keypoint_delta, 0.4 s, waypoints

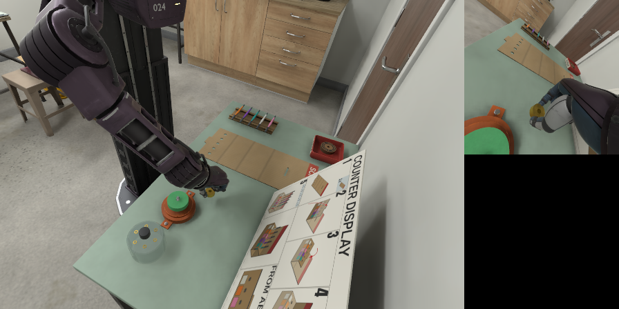R -4 548 411, 0 100 0, 69 0 72, 12, tips 13 22 104, 12 55 105, 5 37 55, -8 33 50, -18 33 45. Base. Camera 598, 7 70 71, 99 -10 0

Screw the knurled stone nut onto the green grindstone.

R499495498507500510491500493t501514496i502486495m500501498r500501498l500501499 B500500500
